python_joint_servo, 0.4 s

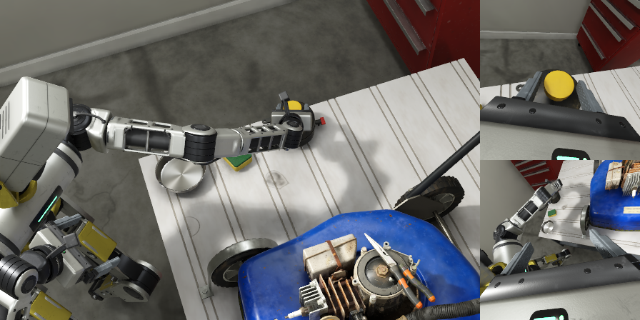R joints 97 40 -37 109 -60 89 21, 327 -69 550, 11 76 -64, 92 -32 -23, 110. L joints 85 16 131 47 -9 46 104, 412 685 121, -32 78 -54, 92 39 1, 67. Torso joints 258. Camera 966 -480 1823, -30 46 -83, 89 45 -7
right.servo_j([1.698, 0.703, -0.651, 1.904, -1.052, 1.559, 0.365])
right.gripper.move(0.110)
left.servo_j([1.489, 0.286, 2.284, 0.820, -0.158, 0.805, 1.816])
left.gripper.move(0.067)
torso.move(0.258)

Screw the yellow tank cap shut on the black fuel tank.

right.servo_j([1.695, 0.704, -0.651, 1.907, -1.053, 1.557, 0.365])
left.servo_j([1.428, 0.329, 2.244, 0.661, -0.044, 0.960, 1.793])
torso.move(0.259)
